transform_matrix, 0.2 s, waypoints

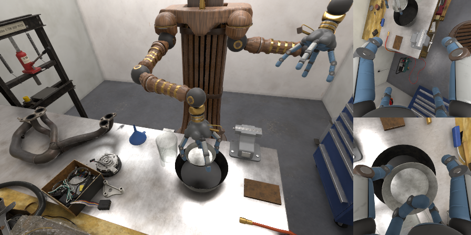R 818 135 165, 26 13 -96, 45 -89 0, 135, tips 0 -78 179, 109 0 179, 0 77 180, 26 0 113. L 460 547 447, 42 -29 -86, -52 -85 3, 195, tips 0 110 179, 110 0 179, 0 -110 179, -110 0 179. Camera 1365 212 856, -73 -24 -64, -26 96 -7
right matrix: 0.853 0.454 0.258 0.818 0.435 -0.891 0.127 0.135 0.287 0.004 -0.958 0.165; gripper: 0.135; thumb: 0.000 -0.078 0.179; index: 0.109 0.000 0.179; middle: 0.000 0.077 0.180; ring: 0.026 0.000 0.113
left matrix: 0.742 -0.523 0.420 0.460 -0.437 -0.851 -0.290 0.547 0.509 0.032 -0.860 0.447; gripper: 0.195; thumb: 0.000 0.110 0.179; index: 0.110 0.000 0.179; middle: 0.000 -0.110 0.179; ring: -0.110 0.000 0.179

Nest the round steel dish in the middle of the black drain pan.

right matrix: 0.863 0.432 0.262 0.817 0.414 -0.902 0.121 0.137 0.289 0.004 -0.957 0.123; gripper: 0.120; thumb: 0.000 -0.073 0.179; middle: 0.000 0.069 0.180; ring: 0.026 0.000 0.114
left matrix: 0.741 -0.524 0.420 0.460 -0.438 -0.851 -0.289 0.547 0.510 0.030 -0.860 0.447
